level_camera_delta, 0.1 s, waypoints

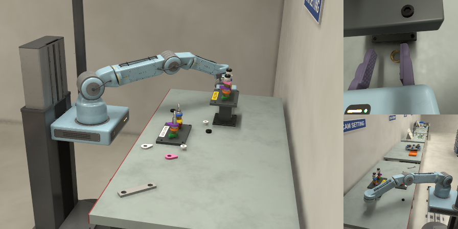R 269 716 2017, -6 51 -86, -100 0 7, 41. Base. Camera 783, 1 37 93, 100 -2 0

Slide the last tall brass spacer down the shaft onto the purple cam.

R500505499500500500500 B500500500
